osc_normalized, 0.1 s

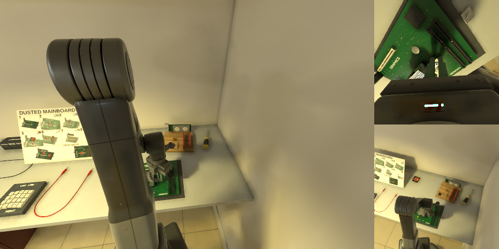R 349 -138 42, 0 0 -100, -88 -47 0, 8. Base. Camera -91 -43 651, 72 -39 -57, -48 -88 0

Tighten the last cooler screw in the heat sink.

[-0.009, -0.002, 0.000, -0.001, -0.001, -0.352, 0.91, 0.000, 0.000, 0.000]
